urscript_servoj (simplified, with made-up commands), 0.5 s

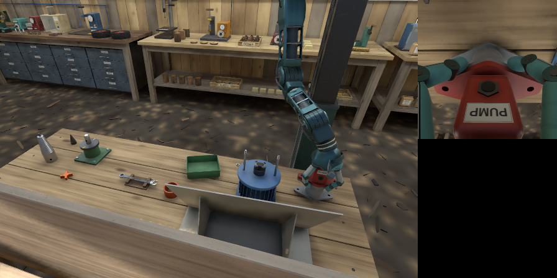R joints -113 14 73 29 -58 133, -129 373 82, 1 -3 -100, 88 -47 2, 68, tips 0 -38 151, 33 19 151, -44 25 153. Torso joints 834. Base. Camera 50 1076 692, 27 -78 -56, -95 -32 -1
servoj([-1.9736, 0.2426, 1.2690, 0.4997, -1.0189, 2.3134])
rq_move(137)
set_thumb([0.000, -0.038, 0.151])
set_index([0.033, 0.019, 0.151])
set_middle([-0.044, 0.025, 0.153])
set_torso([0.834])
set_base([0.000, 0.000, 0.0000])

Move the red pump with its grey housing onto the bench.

servoj([-1.9703, 0.2544, 1.2025, 0.5214, -0.9731, 2.2783])
rq_move(162)
set_thumb([-0.001, -0.016, 0.144])
set_index([-0.003, 0.016, 0.138])
set_middle([0.003, -0.005, 0.128])
set_base([0.000, 0.000, 0.0001])
